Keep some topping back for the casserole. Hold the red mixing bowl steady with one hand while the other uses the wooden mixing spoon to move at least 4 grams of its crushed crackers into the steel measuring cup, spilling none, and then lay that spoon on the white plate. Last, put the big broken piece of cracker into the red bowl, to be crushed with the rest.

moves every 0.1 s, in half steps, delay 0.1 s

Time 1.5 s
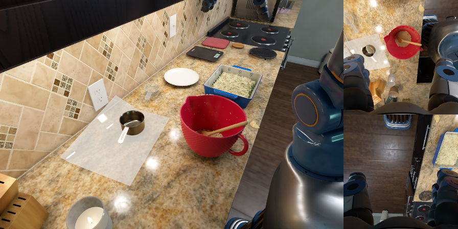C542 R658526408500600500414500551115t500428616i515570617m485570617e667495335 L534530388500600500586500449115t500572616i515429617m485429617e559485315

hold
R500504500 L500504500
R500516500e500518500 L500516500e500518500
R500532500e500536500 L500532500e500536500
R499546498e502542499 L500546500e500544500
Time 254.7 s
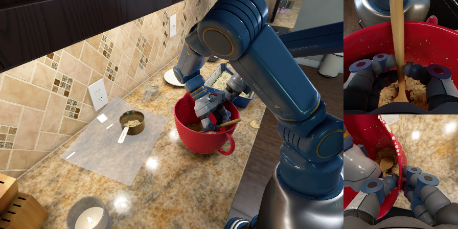C542 R543609396449586494555538574001t500487616i515511620m485511620e619536345 L536617369551565444431492428008t500516607i515485609m485485608e522528346

hold
hold
Lt500498499i500503499m500502499
hold
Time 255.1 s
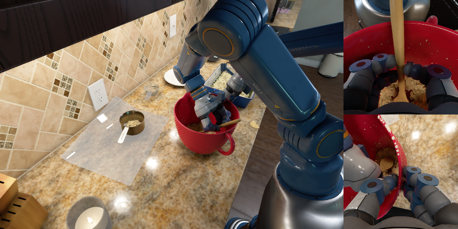C542 R543609396449586494555538574001t500487616i515511620m485511620e619536345 L536617369551565444431492428008t500516607i515485609m485485608e522528346

hold
hold
hold
Lt500498499
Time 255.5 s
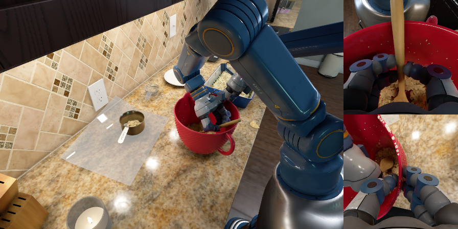C542 R543609396449586494555538574001t500487616i515511620m485511620e619536345 L536617369551565444431492428009t500516607i515485609m485485609e522528346

hold
hold
hold
Lt500499499
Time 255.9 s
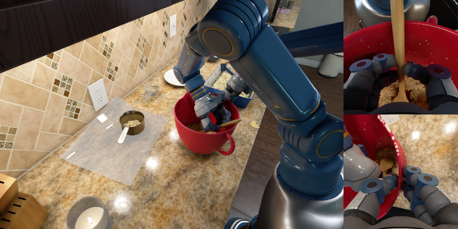C542 R543609396449586494555538574001t500487616i515511620m485511620e619536345 L536617369551565444431492428009t500516607i515485609m485485609e522528346

hold
hold
hold
hold
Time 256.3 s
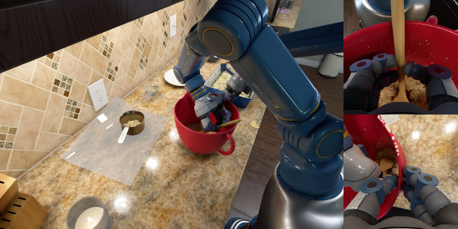C542 R543609396449586494555538574001t500487616i515511620m485511620e619536345 L536617369551565444431492428009t500517607i515485609m485485608e522528346

hold
hold
hold
hold
hold
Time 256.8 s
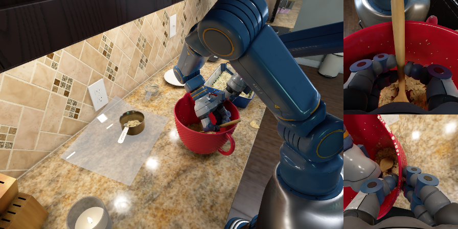C542 R543609396449586494555538574001t500487616i515511620m485511620e619536345 L536617369551565444431492428009t500517607i515485609m485485608e522528346

hold
hold
hold
hold
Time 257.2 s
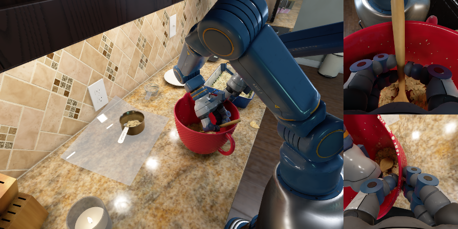C542 R543609396449586494555538574001t500487616i515511620m485511620e619536345 L536617369551565444431492428009t500517607i515485609m485485608e522528346

Li500501499m500501500
Lt500499500i500501500m500501500
Lt500501500i500499500m500499500
Lt500502500i500498500m500498500
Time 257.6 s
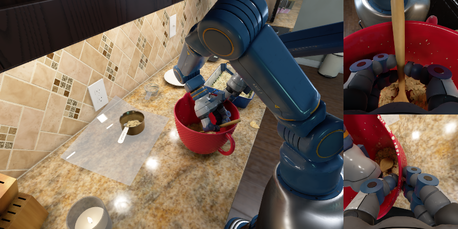C542 R543609396449586494555538574001t500487616i515511620m485511620e619536345 L536617369551565444431492428009t500517607i515485609m485485609e522528346

Lt500503500i500497500m500497500
hold
Lm500499500
Li500498500m500499500
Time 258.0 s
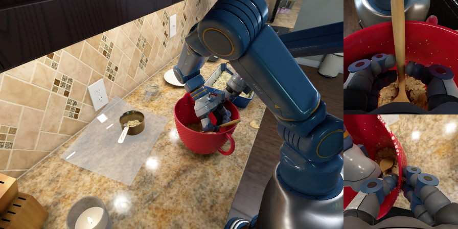C542 R543609396449586494555538574001t500487616i515511620m485511620e619536345 L536617369551565444431492428014t500519607i515483609m485483609e522528346

hold
Ri499497499
hold
hold
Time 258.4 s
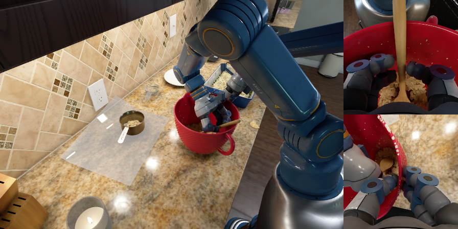C542 R543609396449586494555538574001t500487616i515511620m485511620e619536345 L536617369551565444431492428016t500520607i515481609m485482609e522528346

hold
hold
Lt500501500m500499500
hold
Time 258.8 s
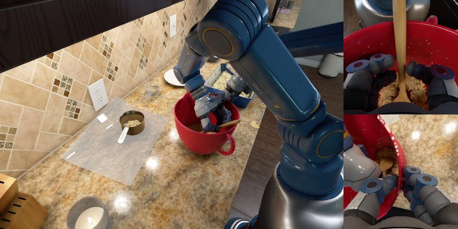C542 R543609396449586494555538574001t500487616i515510620m485511620e619536345 L536617369551565444431492428016t500520607i515481609m485482609e522528346

hold
hold
hold
hold
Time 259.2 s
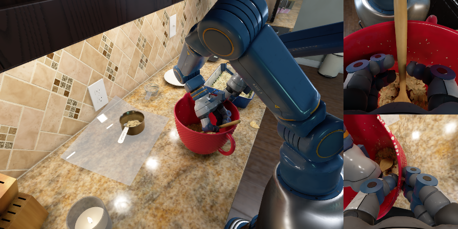C542 R543609396449586494555538574001t500487616i515510620m485511620e619536345 L536617369551565444431492428017t500521608i515481609m485481609e522528346

hold
hold
hold
hold
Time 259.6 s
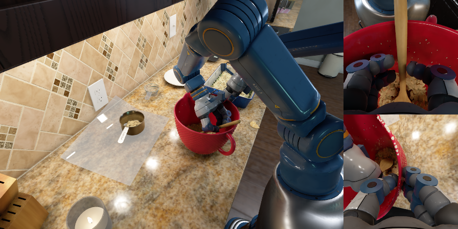C542 R543609396449586494555538574001t500487616i515510620m485511620e619536345 L536617369551565444431492428017t500521608i515481609m485481609e522528346

hold
hold
hold
hold
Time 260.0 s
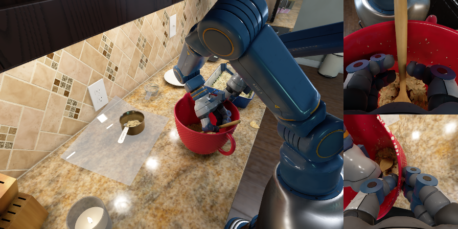C542 R543609396449586494555538574001t500487616i515510620m485511620e619536345 L536617369551565444431492428017t500521608i515481609m485481609e522528346

hold
hold
hold
hold
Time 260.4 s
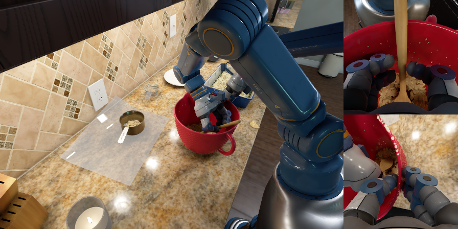C542 R543609396449586494555538574001t500487616i515510620m485511620e619536345 L536617369551565444431492428017t500521608i515481609m485481609e522528346

hold
hold
hold
hold
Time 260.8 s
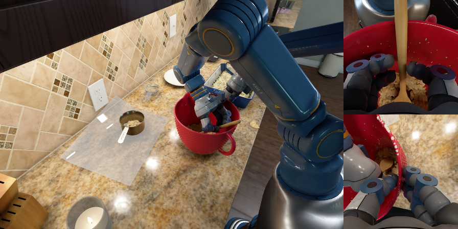C542 R543609396449586494555538574001t500487616i515510620m485511620e619536345 L536617369551565444431492428017t500521608i515481609m485481609e522528346

hold
hold
hold
hold
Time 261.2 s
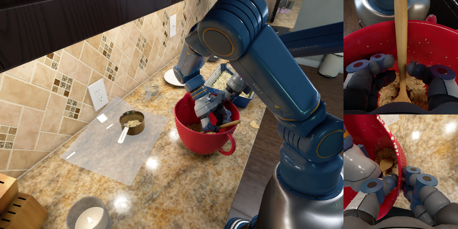C542 R543609396449586494555538574001t500487616i515510620m485511620e619536345 L536617369551565444431492428017t500521608i515481609m485481609e522528346

hold
hold
hold
hold
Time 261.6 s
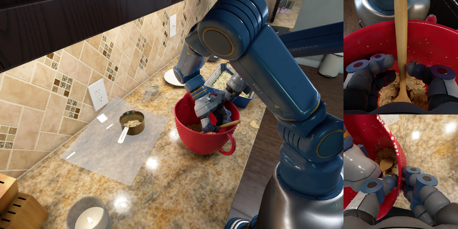C542 R543609396449586494555538574001t500487616i515510620m485511620e619536345 L536617369551565444431492428017t500521608i515481609m485481609e522528346

Ri501498499
hold
hold
hold
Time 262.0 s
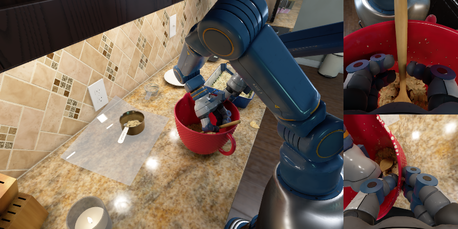C542 R543609396449586494555538574001t500487616i515510620m485511620e619536345 L536617369551565444431492428017t500521608i515481609m485481609e522528346

hold
hold
hold
hold
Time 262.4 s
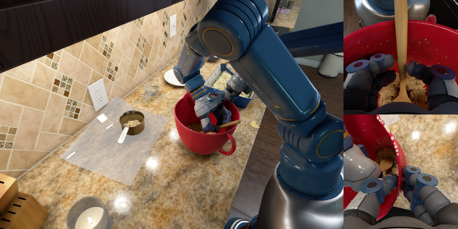C542 R543609396449586494555538574001t500487616i515510620m485511620e619536345 L536617369551565444431492428017t500521608i515481609m485481609e522528346

hold
hold
hold
hold
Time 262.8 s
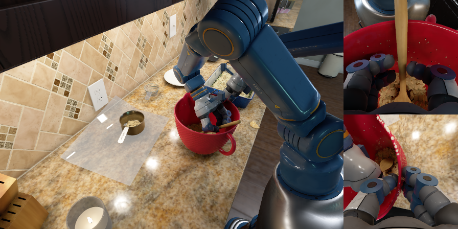C542 R543609396449586494555538574001t500487616i515510620m485511620e619536345 L536617369551565444431492428017t500521608i515481609m485481609e522528346

hold
hold
hold
hold
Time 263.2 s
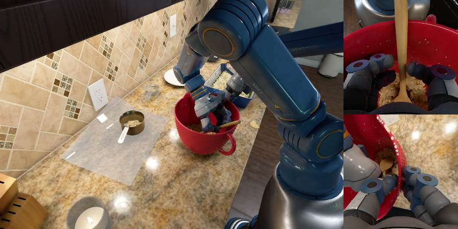C542 R543609396449586494555538574001t500487616i515510620m485511620e619536345 L536617369551565444431492428017t500521608i515481609m485481609e522528346

hold
hold
hold
L499500496
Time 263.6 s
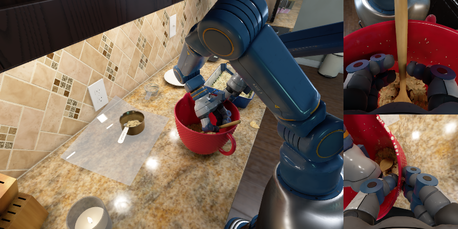C542 R543609396449586494555538574001t500487616i515510620m485511620e619536345 L536617369551565444431492428017t500521608i515481609m485481609e522528346

L499500493502502499500e507492502
L499500493503504500500
hold
L499500498500502500500
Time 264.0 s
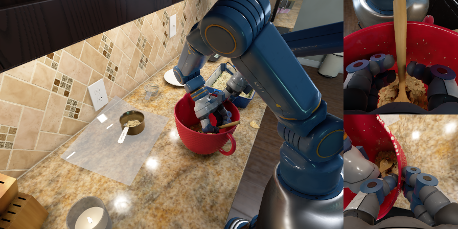C542 R543609396449586494555538574001t500487616i515510620m485511620e619536345 L535617368550565443430493429017t500521608i515481609m485481609e523527346

hold
L500500500
Ri500497499
hold
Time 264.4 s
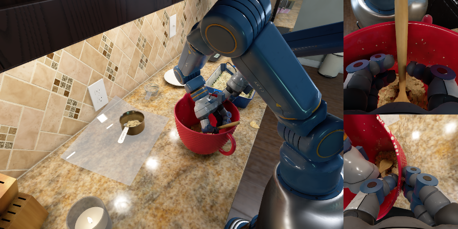C542 R543609396449586494555538574001t500487616i515510620m485511620e619536345 L535617368550565443429493430017t500521608i515481609m485481609e523527346

hold
hold
hold
hold
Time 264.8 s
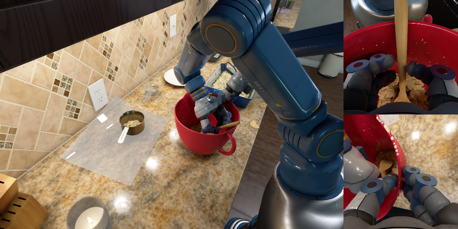C542 R543609396449586494555538574001t500487616i515510620m485511620e619536345 L535617368550565443429493430017t500521608i515481609m485481609e523527346

hold
hold
hold
hold
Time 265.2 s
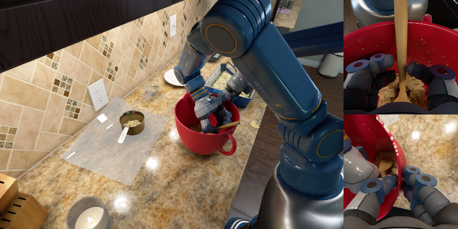C542 R543609396449586494555538574001t500487616i515510620m485511620e619536345 L535617368550565443429493430017t500521608i515481609m485481609e523527346

hold
L499500498500506500500
L498500497500510500500
hold
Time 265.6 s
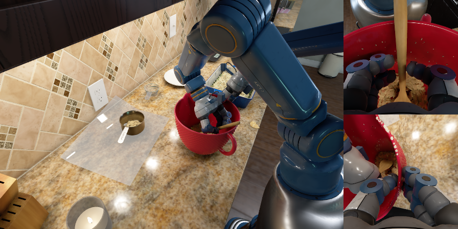C542 R543609396449586494555538574001t500487616i515510620m485511620e619536345 L535617368549565442428493431017t500521608i515481609m485481609e523527346

hold
hold
hold
hold
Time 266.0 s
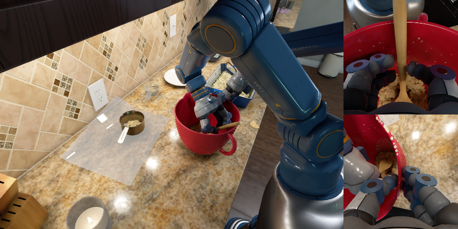C542 R543609396449586494555538574001t500487616i515510620m485511620e619536345 L535617368547565441426493433017t500521608i515481609m485481609e523527346

hold
hold
hold
hold
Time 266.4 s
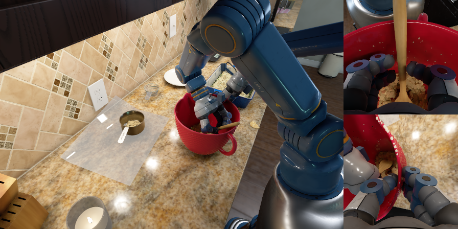C542 R543609396449586494555538574001t500487616i515510620m485511620e619536345 L535617368547565441426493433017t500521608i515481609m485481609e523527346

hold
hold
hold
hold
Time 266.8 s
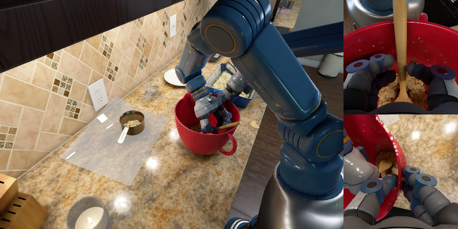C542 R543609396449586494555538574001t500487616i515510620m485511620e619536345 L535617368547565441426493433017t500521608i515481609m485481609e523527346

hold
hold
L498498497499502498500
L496498495499504498500
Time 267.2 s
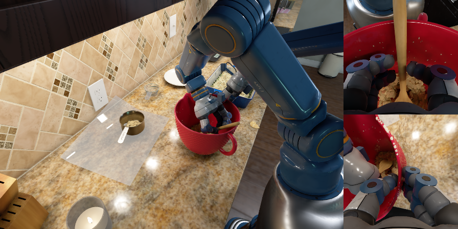C542 R543609396449586494555538574001t500487616i515510620m485511620e619536345 L535617368547565441426493433017t500521608i515481609m485481609e523527346

hold
L502500499
hold
hold
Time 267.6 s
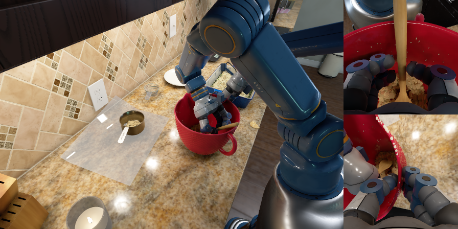C542 R543609396449586494555538574001t500487616i515510620m485511620e619536345 L535617367547565440425493434017t500521608i515481609m485481609e523527346

hold
Lt500496500i500504500m500504500
hold
Lt500499500i500501500m500500501
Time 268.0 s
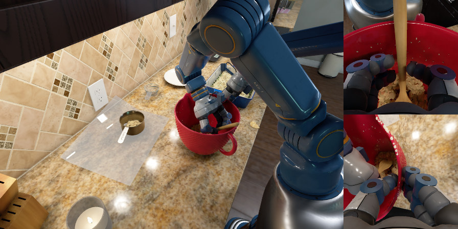C542 R543609396449586494555538574001t500487616i515510620m485511620e619536345 L535617367547565440425493435016t500520608i515482609m485481609e523527346

Lt500497498i500503498m500502499
Lt500495497i500504497m500504498
Li500505497m500505497
hold
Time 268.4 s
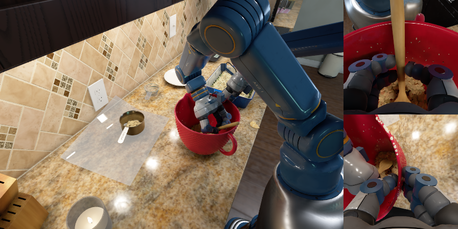C542 R543609396449586494555538574001t500487616i515510620m485511620e619536345 L535617367547565440425493435011t500517607i515484609m485484609e523527346

Lt500496498
Lm500503498
Lt500497498
hold
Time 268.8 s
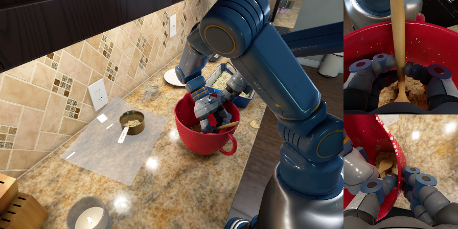C542 R543609396449586494555538574001t500487616i515510620m485511620e619536345 L535617367547565440425493435009t500516606i515485608m485485608e523527346

Ri499498499
Li500503499
hold
hold
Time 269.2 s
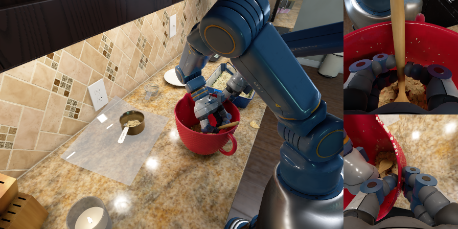C542 R543609396449586494555538574001t500487616i515510620m485511620e619536345 L535617367547565440425493435009t500516606i515485608m485485608e523527346

Lt500497499m500503499
hold
hold
Li500504498
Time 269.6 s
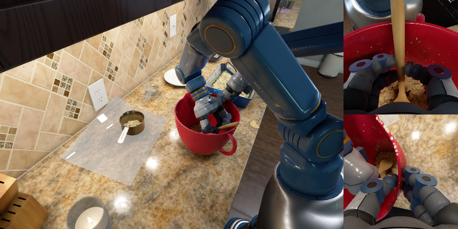C542 R543609396449586494555538574001t500487616i515510620m485511620e619536345 L535617367547565440425493435009t500516607i515485609m485485609e523527346

hold
hold
Lt500498498i500503498
Lt500498499
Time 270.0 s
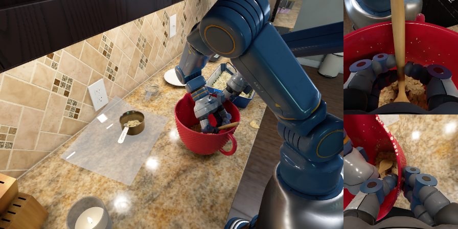C542 R543609396449586494555538574001t500487616i515510620m485511620e619536345 L535617367547565440425493435009t500516607i515485609m485485609e523527346

Lm500502498
hold
Lm500502499
Li500502499
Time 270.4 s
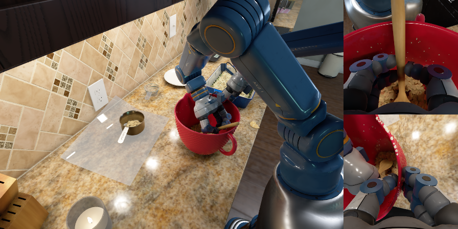C542 R543609396449586494555538574001t500487616i515510620m485511620e619536345 L535617367547565440425493435009t500517607i515485609m485485609e523527346

hold
hold
hold
hold
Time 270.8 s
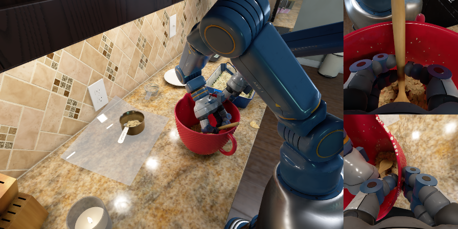C542 R543609396449586494555538574001t500487616i515510620m485511620e619536345 L535617367547565440425493435010t500517607i515485609m485485609e523527346

hold
Lt500498499
hold
Lt500495497i500505497m500505497
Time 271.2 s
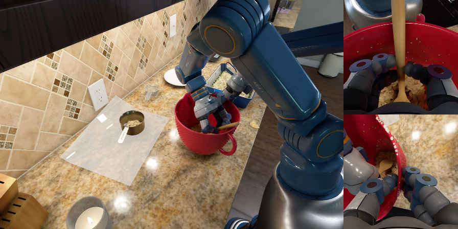C542 R543609396449586494555538574001t500487616i515510620m485511620e619536345 L535617367547565440425493435010t500517607i515485609m485485609e523527346

L500498500t500492494i500508495m500507495
Lt500491494m500508495
Li500508495
hold
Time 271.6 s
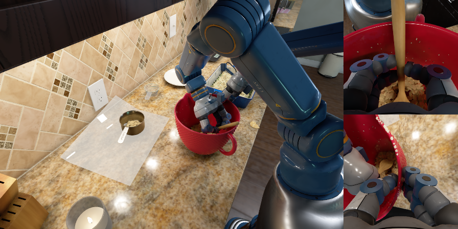C542 R543609396449586494555538574001t500487616i515510620m485511620e619536345 L535617367547565440425493435008t500516607i515486609m485485609e523527346

hold
Lm500508495
hold
L500500500502498499500
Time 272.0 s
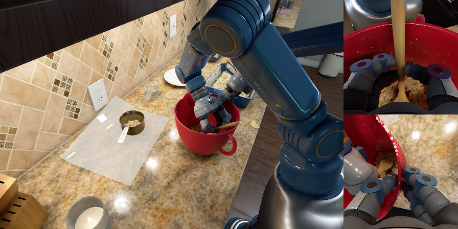C542 R543609396449586494555538574001t500487616i515510620m485511620e619536345 L535617367547565440425493435008t500515607i515486609m485485609e523527346

L496500501509490495500
L492502503519480492500
L490506503524476492500
L488506504524476492500
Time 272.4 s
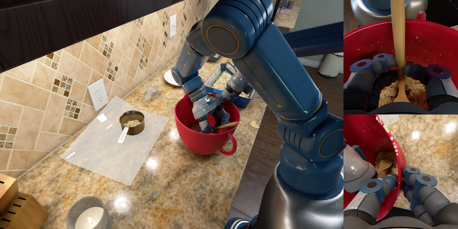C542 R543609396449586494555538574001t500487616i515510620m485511620e619536345 L534617367553567448430501429008t500515607i515486609m485485609e523526343

L489502509522482496500
Rt500506497i500497498 L490494510518490504500
L495486506519496511500
L500480503519498515500e567448508
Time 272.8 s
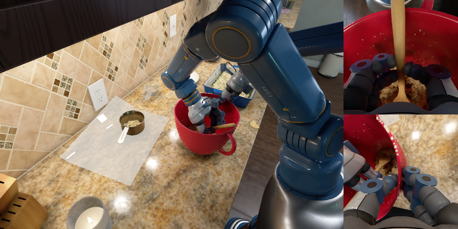C542 R543609396449586494555538574001t500487616i515510620m485511620e619536345 L531617369561573467440515421008t500515607i515486609m485485609e525524337

L500480500519500518500e577448514
L500482500516500518500e562460495
L502482499515500516500e540476464
L500480497518500516500e524488433
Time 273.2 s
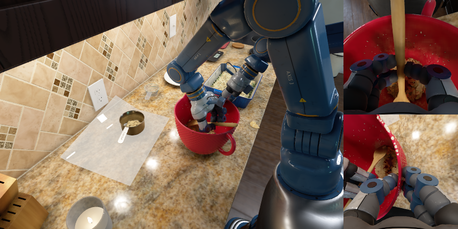C542 R543609396449586494555538574001t500487617i515510620m485511620e619536345 L531613369551584479438518423008t500515607i515486609m485485609e539514337

L502478496519500518500
L504478495518500516500
L511480489515500513500
L518480484513500513500
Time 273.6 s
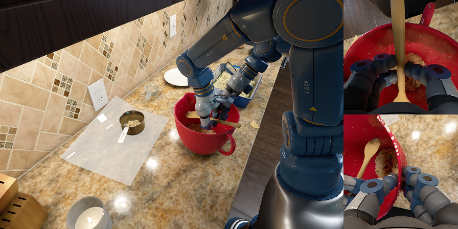C542 R543609396449586494555538574001t500487617i515510620m485511620e619536345 L532609368539591491436520426008t500515607i515486609m485485609e543513321

L518484481509500511500
L513488485506500508500
L507494492
hold
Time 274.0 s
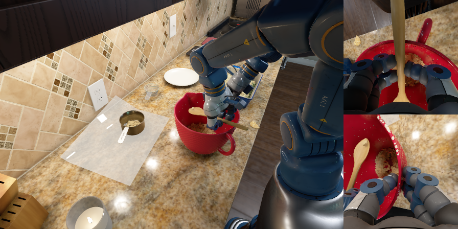C542 R543609396449586494555538574001t500487617i515510620m485511620e619536345 L535605365531595498434520427008t500515607i515486609m485485609e549514307

hold
hold
hold
L499498498496506495500
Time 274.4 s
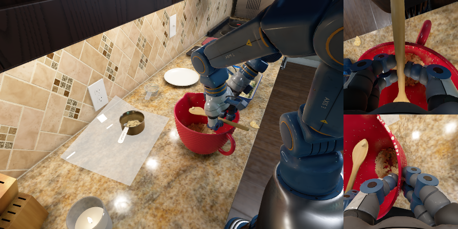C542 R543609396449586494555538574001t500487617i515510620m485511620e619536345 L535605364531595498434520427008t500515607i515486609m485485609e549514307

L495496494489512493500
L491496492485518491500
L489496489481522489500
L487496487477524487500
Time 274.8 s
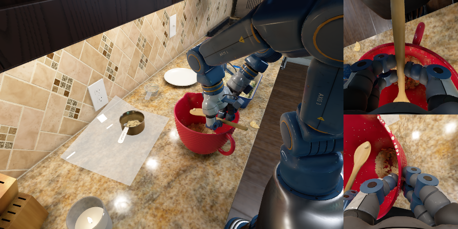C542 R543609396449586494555538574001t500487617i515510620m485511620e619536345 L534605363535593489429519432008t500515607i515486609m485485609e547514311

L487496487477524487500
L489496489477524487500
L487496487477526487500
L489496489477526487500
